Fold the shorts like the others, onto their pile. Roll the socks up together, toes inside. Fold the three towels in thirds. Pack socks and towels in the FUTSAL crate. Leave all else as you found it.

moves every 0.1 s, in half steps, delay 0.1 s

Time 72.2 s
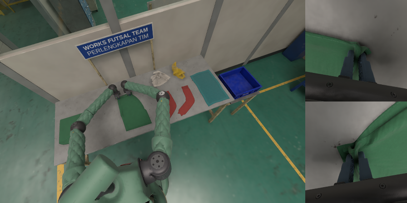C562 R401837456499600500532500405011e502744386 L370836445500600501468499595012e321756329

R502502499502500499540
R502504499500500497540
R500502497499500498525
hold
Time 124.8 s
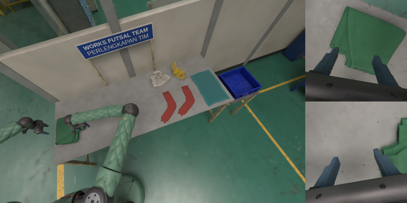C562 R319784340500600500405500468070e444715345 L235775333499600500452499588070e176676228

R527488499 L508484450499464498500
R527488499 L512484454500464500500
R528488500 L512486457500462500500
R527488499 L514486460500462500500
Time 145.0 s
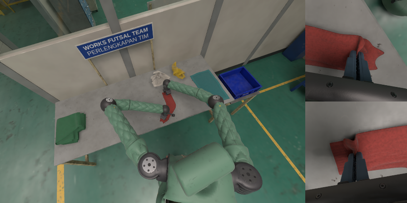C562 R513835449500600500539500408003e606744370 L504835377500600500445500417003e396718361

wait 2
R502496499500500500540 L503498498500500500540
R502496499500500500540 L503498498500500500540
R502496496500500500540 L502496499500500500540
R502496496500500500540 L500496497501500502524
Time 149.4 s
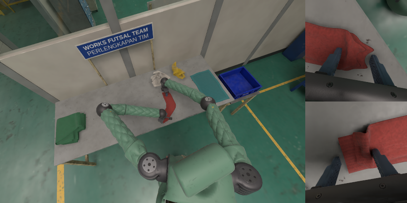C562 R509838454503600493535492407067e592747369 L499838372504600506445508417059e388722353

R510500477490500497500 L511500514509500495500
R506498482 L510500512
L507498505505500496500
R503498495 L503498498
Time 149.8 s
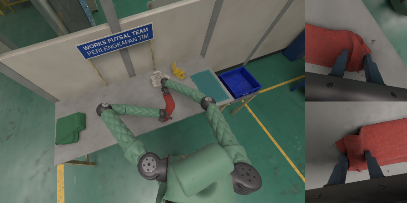C562 R509838451504599489535488407036e593747369 L500838374507599510445512417032e388723353

hold
L502498496500500500500
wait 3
R505498493499500498464 L503498498502500499468
R506498488495500497500 L505498503503500498500
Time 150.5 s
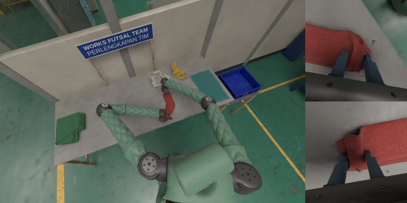C562 R510838451504599489535488407036e593747369 L500838374507599511445513417033e387723352

R506498485492500496500 L508498507505500496500
R504498489
hold
L502500499
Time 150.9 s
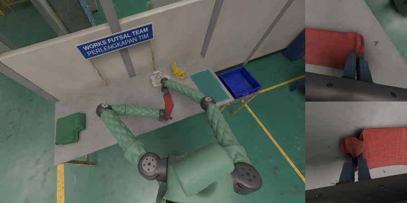C562 R510838449505599485535484408007e592747369 L501838375509599513445516418005e387723352

hold
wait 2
R502488499504504502500 L502488499495498504500
R503476500511506504500 L502476499492498506500
R505460503518508506500 L502462499488496510500
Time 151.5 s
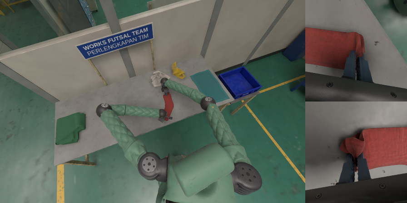C562 R510837450505599487533486407007e595746369 L501836375508599511446513417005e388722353

R507450502521510507500 L502452499484496512500e524468524
R516446498517516505500 L504448499485500510500
R525450496511520504500 L507452497489506506500
R536458494504522502500e531486501 L505460496495508504500
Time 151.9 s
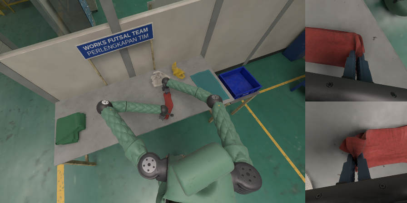C562 R513827450501600499525499403007e609741370 L502827376501600501446501416005e390715356

R544464491501522502500e532484502 L506462498500510503500
R549466491500520500500e534492498 L507468497500510500500
R554470490500518500500e536498497 L509472495500508500500
R556476486498518501500e537498496 L506476495500508500500
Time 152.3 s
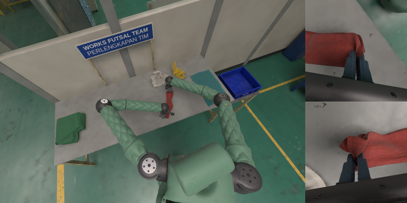C562 R521820449500600501510501401007e620737370 L503820375500600500440500420005e390712356

R557478485498520501500 L506480495500510500500
R556482483500520500500 L507484497500510500500
R556486481500522500500 L509486495498512501500
R555490479500522500500 L509490495498514501500
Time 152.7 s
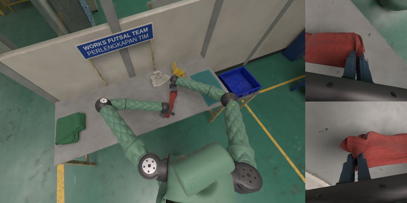C562 R533817446499600500496500400007e633735368 L504817375500600500435500424005e391710356

R557492478500522500500 L509494495500514500500
R554494475500522500500e535504490 L511494494500514500500
R554494472499522498500e538500487 L511494494500514500500
R552494472500520500500e536504487 L511494494500514500500
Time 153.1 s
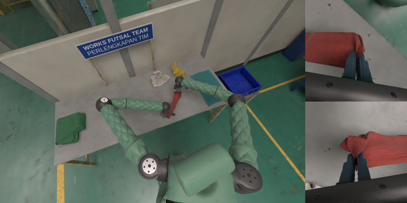C562 R545816441500600500480500402007e645735364 L506816375500600500427500432005e392709358

R550494470500520500500e540504483 L511496494500514500500
R552494469500522500500 L512496496501516502500
R553496468500522500500 L512498496501516502500
R551496464498520501500 L510496497500514500500e518496513
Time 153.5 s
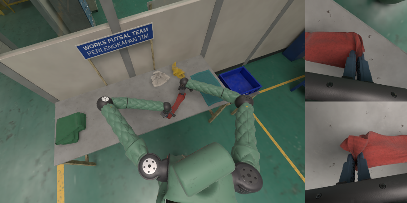C562 R555815435500600501466501406007e657734359 L508815374500600501420500440005e394709359

R550496463498520501500 L509496495500514500500
R547496463500522500500 L509496495500516500500
R544498459499522498500 L509498495500516500500
R542500456499520498500 L510498497498516501500
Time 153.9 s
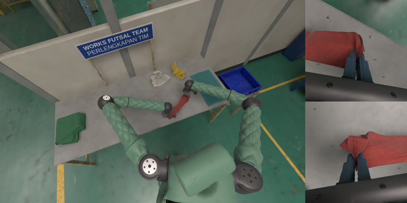C562 R565815428500600501452500412007e668735353 L510815374500600501414500449005e396708361

R541502455500520500500 L510500497498514501500
R542502453500518500500e538504474 L507502497500514500500
R539502453500518500500e537500476 L506504498500514500500
R537502453500518500500 L506504498500514500500
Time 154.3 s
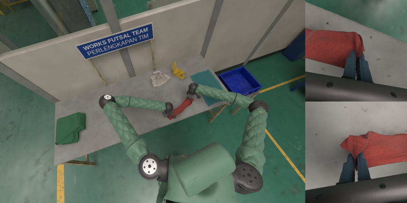C562 R574816418500600500441500419007e678734347 L511816373500600500409500458005e398708362

R535508451500518500500 L507506497500514500500
R535510451500518500500 L507508497501514502500
R535512454498520501500 L509512498501516502500e521500517
R534518465498522501500 L507520499500518500500
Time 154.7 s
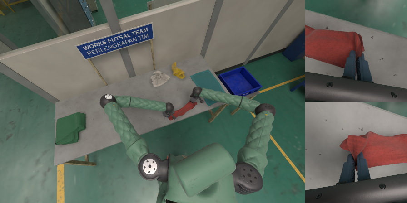C562 R581818409500600501431501428007e686736340 L513818373500600500405500467005e400708364

R527528479500522500500 L506526501500520500500
R515540493499518498500 L501538507500516500500
R507546505500512500500 L498546517500510500500
R499550511500508500500 L493552521500506500500
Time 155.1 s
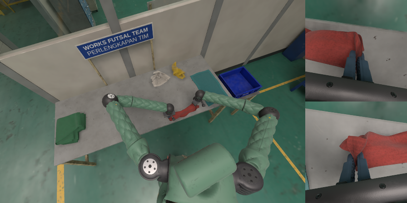C562 R586825405500600500421500438007e688740337 L513825375500600500402500479005e403712365

R497548512502506499500 L493548521500506500500e516524510
R497536512 L492536519e515518509
R499524508 L493524513e511512507
R499510506 L497512505
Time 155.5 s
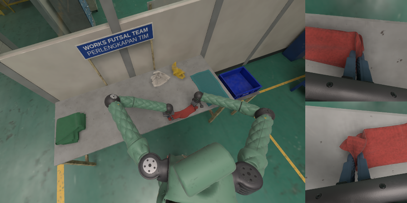C562 R585835408500600500419500441007e685745338 L512835380500600500402500482005e404716366

hold
hold
hold
hold
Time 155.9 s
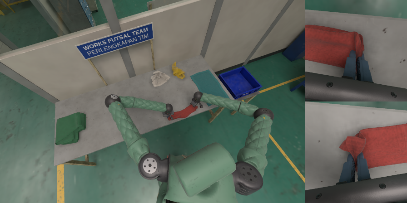C562 R585836409500600500419500441007e684745338 L512836380500600500402500482005e404716366

hold
R500498500
hold
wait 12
R497496502500498500500 L503496498
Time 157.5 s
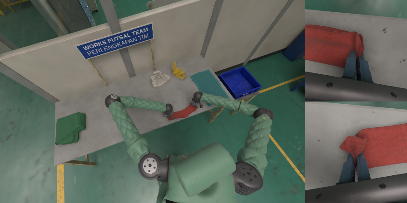C562 R585836409500600500419500441007e684745338 L512836380500600500402500482005e404716366

R492498506500494500500 L504496499
R489498512500490500500 L507498499501502502500
R486498514500486500500e473500521 L508498501
R485498517500484500500e472498522 L510498500500504500500
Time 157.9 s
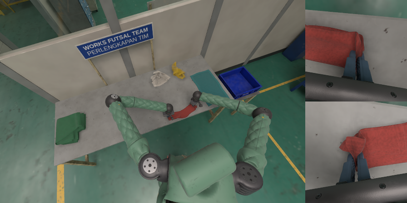C562 R583836412500600500424500435007e681745341 L513836381499600500402500482005e406716367

R484498515500484500500 L510496500
R486498514500484500500 L510496500502504499500
R486498514500484500500 L510496500
R489498512500488500500 L509498498
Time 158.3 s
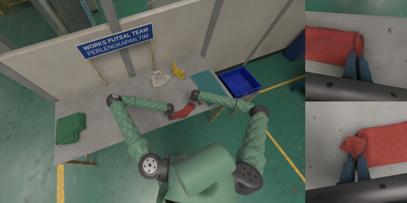C562 R579836416500600500433500426007e677744344 L515836381500600501401500485005e407716368

R491498507501492502500
R497498505501494502500 L503496498500502500500
R500498500 L502496499
hold
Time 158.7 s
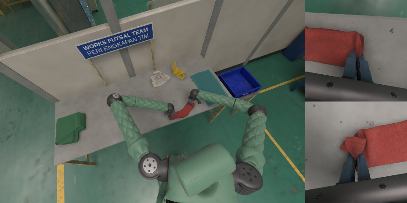C562 R578836417500600500436500423007e676744345 L516836381500600501401500485005e407716368

hold
hold
hold
R500498497500500500537
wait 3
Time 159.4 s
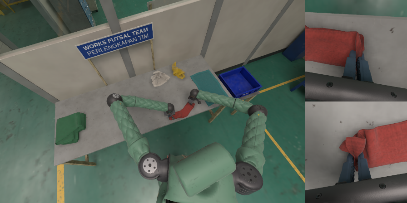C562 R578836417500600500436500423028e676745345 L515836381500600500401500485005e407716368

hold
hold
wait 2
R503488500
R504472502
